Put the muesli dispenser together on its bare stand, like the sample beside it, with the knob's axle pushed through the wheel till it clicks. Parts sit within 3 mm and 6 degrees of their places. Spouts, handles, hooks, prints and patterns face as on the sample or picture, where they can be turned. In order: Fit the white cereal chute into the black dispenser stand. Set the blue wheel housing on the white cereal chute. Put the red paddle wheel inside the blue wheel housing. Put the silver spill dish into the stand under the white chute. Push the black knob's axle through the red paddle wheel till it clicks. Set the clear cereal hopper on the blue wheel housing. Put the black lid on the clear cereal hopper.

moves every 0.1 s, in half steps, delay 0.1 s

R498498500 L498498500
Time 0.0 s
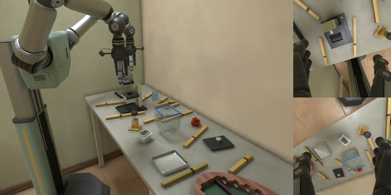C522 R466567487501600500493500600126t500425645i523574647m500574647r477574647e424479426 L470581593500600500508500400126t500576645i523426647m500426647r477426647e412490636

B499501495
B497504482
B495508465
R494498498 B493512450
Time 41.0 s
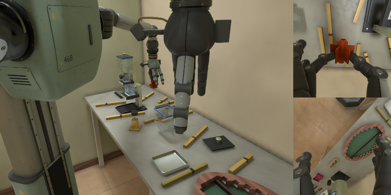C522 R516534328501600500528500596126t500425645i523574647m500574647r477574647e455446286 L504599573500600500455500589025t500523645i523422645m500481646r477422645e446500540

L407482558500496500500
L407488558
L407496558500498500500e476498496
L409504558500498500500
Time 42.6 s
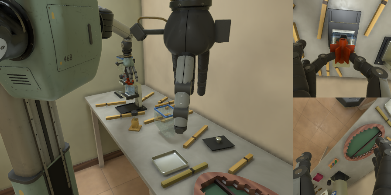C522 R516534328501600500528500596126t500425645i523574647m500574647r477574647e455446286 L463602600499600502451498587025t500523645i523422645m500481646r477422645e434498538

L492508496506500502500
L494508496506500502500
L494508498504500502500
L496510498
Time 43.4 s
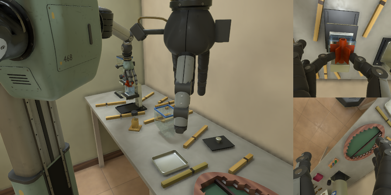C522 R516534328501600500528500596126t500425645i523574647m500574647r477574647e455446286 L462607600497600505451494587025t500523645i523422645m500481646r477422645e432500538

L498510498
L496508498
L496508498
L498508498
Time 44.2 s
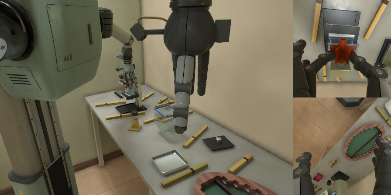C522 R516534328501600500528500596126t500425645i523574647m500574647r477574647e455446286 L462612600497600505451494587025t500523645i523422645m500481646r477422645e433503538

L498510498
L498510498
L498508498
L498508498
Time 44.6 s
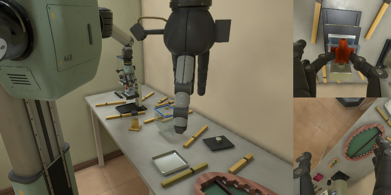C522 R516534328501600500528500596126t500425645i523574647m500574647r477574647e455446286 L462614600497600505451494587024t500523645i523422645m500481646r477422645e434504538

L498498498
L498496500t500492497m500509498
hold
hold
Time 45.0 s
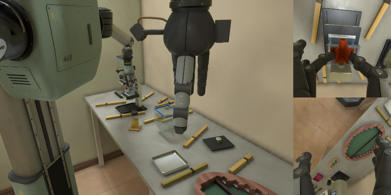C522 R516534328501600500528500596126t500425645i523574647m500574647r477574647e455446286 L462614600497600505451494587024t500523644i523422645m500481646r477422645e434504538

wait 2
Lt500496499m500507498
Lt500499500m500501500
Lt500501500m500499500
L496498498
Lt500501500m500499500
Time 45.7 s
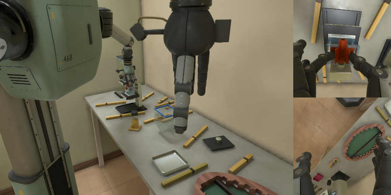C522 R516534328501600500528500596126t500425645i523574647m500574647r477574647e455446286 L462614600497600505451494587025t500523644i523422645m500480646r477422645e434504538

Lt500502500m500498500
Lt500505500m500496500
Lm500495500
Lt500506500m500494500
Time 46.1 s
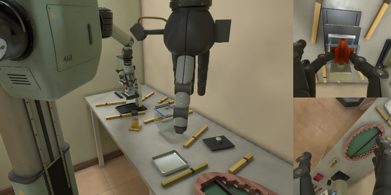C522 R516534328501600500528500596126t500425645i523574647m500574647r477574647e455446286 L462614600497600505451494587027t500524644i523422645m500479646r477422645e434504538

Lm500494501
L498498500t500506501m500493502
L498496500m500493502
L498490498
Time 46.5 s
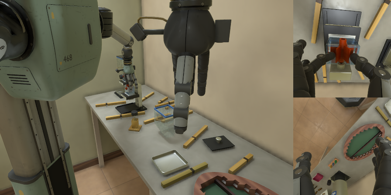C522 R516534328501600500528500596126t500425645i523574647m500574647r477574647e455446286 L462614600497600505451494587030t500526643i523422645m500478645r477422645e434504538

L498484498t500505501m500493501
L498478498t500504501m500495501
L496474498t500499500i500491495m500499500r500491495
L496468498t500498500i500486492m500502500r500486492
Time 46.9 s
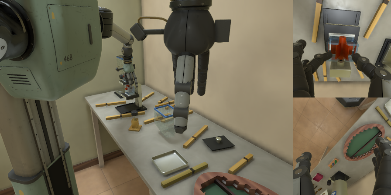C522 R516534328501600500528500596126t500425645i523574647m500574647r477574647e455446286 L462611600497600505451494587041t500530644i523422645m500471647r477422645e433502538

L496462498i500486492r500486492
L498460498i500484490r500485490
L498460498i500488492r500488492
L498466500i500492493r500492494
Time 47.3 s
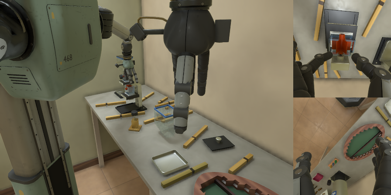C522 R516534328501600500528500596126t500425645i523574647m500574647r477574647e455446286 L462604600497600506451494587038t500529645i523406636m500473647r477407636e431497537

L496480498r500495496
Li500498498r500498498
Li500498498
hold
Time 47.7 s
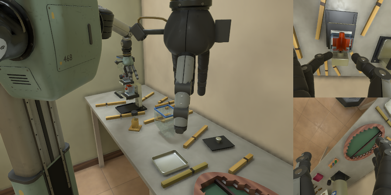C522 R516534328501600500528500596126t500425645i523574647m500574647r477574647e455446286 L462599600497600505451494587038t500529645i523401632m500473647r477398630e431495537

hold
Li500496497
Lt500504502i500498498m500496501r500502502
Lt500518505i500506504m500482504r500510508
Lt500533504i500516511m500470503r500521514
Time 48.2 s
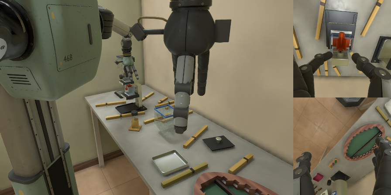C522 R516534328501600500528500596126t500425645i523574647m500574647r477574647e455446286 L462599600497600505451494587042t500531645i523400632m500471647r477399630e431495537

Lt500538500i500522513m500461499r500523514
Lt500533496i500519510m500472497r500519510
Lm500481496
hold
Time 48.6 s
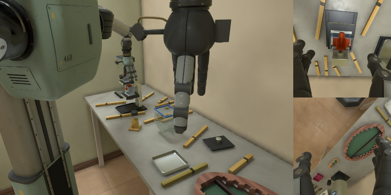C522 R516534328501600500528500596126t500425645i523574647m500574647r477574647e455446286 L462599600497600505451494587118t500568647i523422645m500432648r477422645e431495537

Lt500505498i500502501
L498498498
L502498482
L509500462
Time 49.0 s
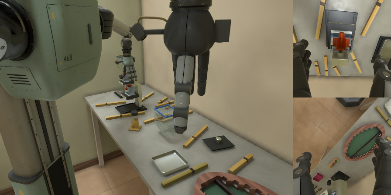C522 R516534328501600500528500596126t500425645i523574647m500574647r477574647e455446286 L462599599497600505451494587126t500575645i523425646m500427647r477425646e431495537

L517502436
L524502414498502500500e460500487
L528506401
L530510397
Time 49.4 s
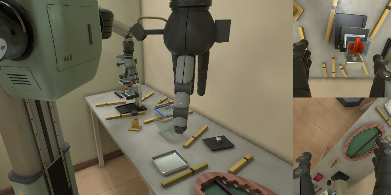C522 R516534328501600500528500596126t500425645i523574647m500574647r477574647e455446286 L467600585497600505452494588126t500575645i523426647m500427647r477425646e424494535

L530514397
L532516397496502498500
L532518395e490518498
L530520395e500518502
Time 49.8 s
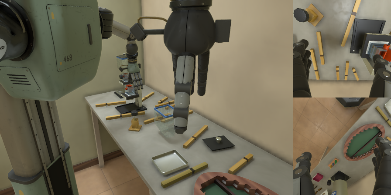C522 R516534328501600500528500596126t500425645i523574647m500574647r477574647e455446286 L474604562498600504453495588126t500575645i523426647m500427647r477425646e418495533

L530522397498502500500e512518506
L530524397e518522508
L530526397e526524512
Re502496500 L528526397498502500500e536522515
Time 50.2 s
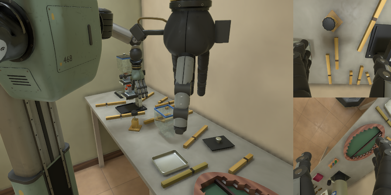C522 R516535328501600500528500596126t500425645i523574647m500574647r477574647e455446286 L481609540498600504454496588126t500575645i523426647m500427647r477425646e420499534

L530528399e548522517
L528532399
L530528399498502500500
L528530399
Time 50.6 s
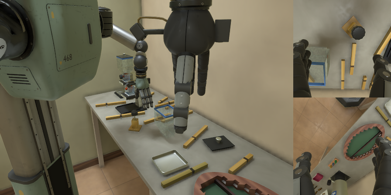C522 R516534328501600500528500596126t500425645i523574647m500574647r477574647e455446286 L489616518498600503454496589126t500575645i523426647m500427647r477425646e430504537

L530530401e602526512
L530532403e624512508
L530532401498502498500e650496497
L528532401e658502479
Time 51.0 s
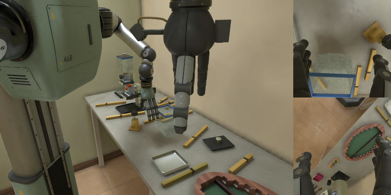C522 R516534328501600500528500596126t500425645i523574647m500574647r477574647e455446286 L496624497499600503455497589126t500575645i523426647m500427647r477425646e453508540

L528536399498502500500
L528534399
L528534401
L528534403498502500500
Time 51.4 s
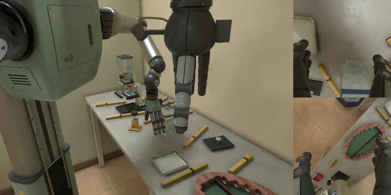C522 R516534328501600500528500596126t500425645i523574647m500574647r477574647e455446286 L503632475499600502456498590126t500575645i523426647m500427647r477425646e486512533

L530534401
L530534399e606538408
L528532405
L528530411498502498500
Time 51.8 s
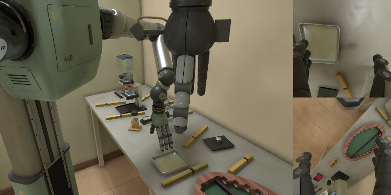C522 R516534328501600500528500596126t500425645i523574647m500574647r477574647e455446286 L510640454499600501457499590126t500575645i523426647m500427647r477425646e511521516

L521524426
L515518444
L507510470
L500502488
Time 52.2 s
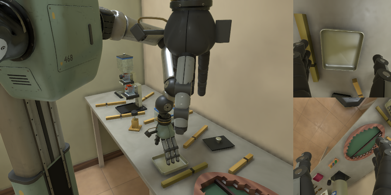C522 R516534328501600500528500596126t500425645i523574647m500574647r477574647e455446286 L514645439500600500458500591126t500575645i523426647m500427647r477425646e522528500

L500498498
hold
hold
hold
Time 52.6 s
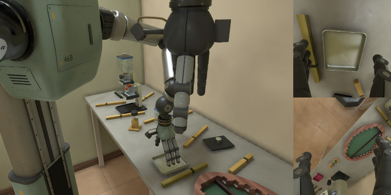C522 R516534328501600500528500596126t500425645i523574647m500574647r477574647e455446286 L515645439500600500458500591126t500575645i523426647m500427647r477425646e523528499

hold
L500500502
hold
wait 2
L494516502
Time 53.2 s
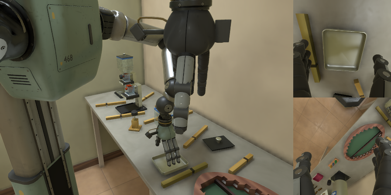C522 R516534328501600500528500596126t500425645i523574647m500574647r477574647e455446286 L515645439500600500458500591126t500575645i523426647m500427647r477425646e522528499

L492534502
L492548500
L494556500e502528478
L496548500
